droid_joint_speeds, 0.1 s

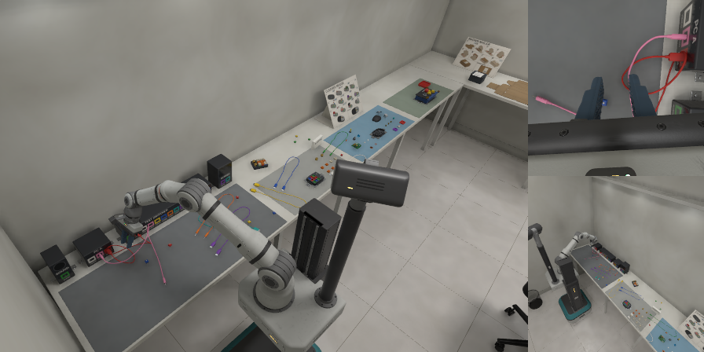R joints 71 54 72 31 53 -99, 370 -616 165, 41 6 -91, 17 -99 1, 30. Torso joints 585. Base. Camera 617 432 1419, -54 -52 -66, -72 69 6

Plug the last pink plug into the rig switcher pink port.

[0.03, 0.03, 0.17, -0.12, 0.36, -1.07, 0.73, 0.000, 0.000, 0.000, 0.00]
